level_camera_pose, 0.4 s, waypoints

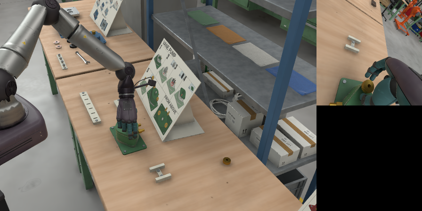R -96 845 989, 0 100 1, 10 1 -100, 37, tips 15 21 124, 23 73 126, 6 73 125, -10 41 65, -21 39 59. Base. Camera 927, 0 59 81, 100 -1 0
R476711497500600501510501400037t500500500i500500500m500500500r500500500l500500500 B500500500

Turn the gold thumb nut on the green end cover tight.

R476711497500600500590500456037r500499501
